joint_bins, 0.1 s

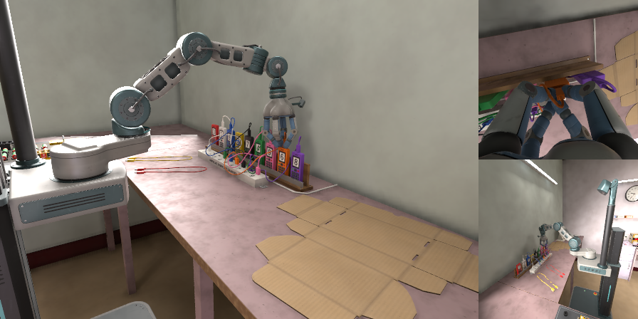R joints -17 28 43 65 23 68 114, 688 -109 140, 0 -15 -99, -83 -55 8, 0, tips 0 -13 154, 19 0 158, 0 -3 146, -11 0 154. Torso joints 575. Base. Camera -42 -921 416, 54 79 -30, 83 -56 1

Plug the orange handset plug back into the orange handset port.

127 131 127 130 123 128 131 0 128 116 136 145 128 143 128 143 140 112 128 142 128 128 128 128
